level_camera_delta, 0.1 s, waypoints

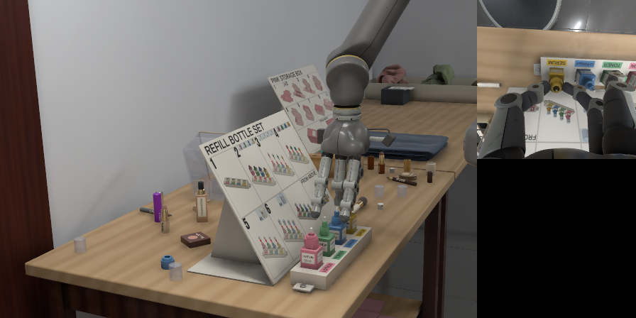R 220 440 1412, 0 100 0, -47 0 -88, 20, tips 0 -23 175, 30 102 174, 0 20 177, -30 108 170. Base. Camera 543, -1 24 97, 100 3 0

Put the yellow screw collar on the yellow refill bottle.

R500497500500500501486t500506498i500502499m500490497r500500500 B500500500
